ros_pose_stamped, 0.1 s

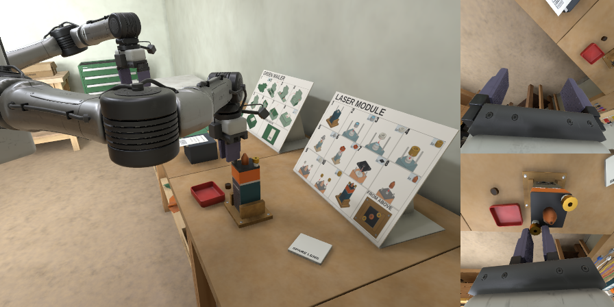R 411 -499 180, 0 0 -100, -30 -95 0, 19. L 441 -80 330, 0 0 -100, 0 -100 0, 94. Base. Camera -128 -963 495, 69 60 -40, 63 -77 -6
right_pose: {position: {x: 0.4107, y: -0.4985, z: 0.1797}, orientation: {x: -0.988, y: 0.153, z: -0.001, w: 0.000}}
right_gripper: {position: 0.0188}
left_pose: {position: {x: 0.4413, y: -0.0804, z: 0.3305}, orientation: {x: 1.000, y: 0.000, z: 0.000, w: 0.000}}
left_gripper: {position: 0.0940}
base: {forward: 0.0000, left: 0.0000, turn_left: 0.000}

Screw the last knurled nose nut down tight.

right_pose: {position: {x: 0.4148, y: -0.4926, z: 0.1797}, orientation: {x: -0.925, y: 0.380, z: -0.001, w: 0.000}}
right_gripper: {position: 0.0111}
